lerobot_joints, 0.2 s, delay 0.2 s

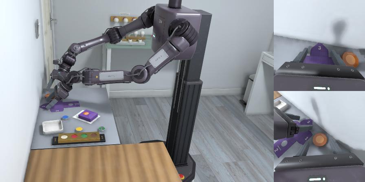R joints 56 20 -60 46 -40 -4 -135, 723 -75 36, 49 51 -71, 72 -69 0, 69. L joints 41 -2 -39 46 7 -44 -145, 750 53 21, 71 2 -71, 2 -100 0, 80. Torso joints 754. Base. Camera 708 1441 778, -28 -85 -44, -96 27 8
{"right_j1.pos": 55.8, "right_j2.pos": 19.6, "right_j3.pos": -60.2, "right_j4.pos": 46.3, "right_j5.pos": -39.8, "right_j6.pos": -4.4, "right_j7.pos": -134.8, "right_grip.pos": 63, "left_j1.pos": 41.2, "left_j2.pos": -1.7, "left_j3.pos": -39.0, "left_j4.pos": 45.9, "left_j5.pos": 6.7, "left_j6.pos": -44.2, "left_j7.pos": -144.9, "left_grip.pos": 73, "t1.pos": 754.4, "forward.pos": 0.0, "left.pos": 0.0, "turn_left.pos": 0.0}

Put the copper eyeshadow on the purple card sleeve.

{"right_j1.pos": 58.6, "right_j2.pos": 11.0, "right_j3.pos": -62.3, "right_j4.pos": 31.8, "right_j5.pos": -36.0, "right_j6.pos": -1.2, "right_j7.pos": -137.1, "right_grip.pos": 63, "left_j1.pos": 42.6, "left_j2.pos": -3.0, "left_j3.pos": -39.3, "left_j4.pos": 41.4, "left_j5.pos": 6.9, "left_j6.pos": -41.8, "left_j7.pos": -144.2, "left_grip.pos": 73, "t1.pos": 754.3, "forward.pos": 0.0, "left.pos": 0.0, "turn_left.pos": 0.0}
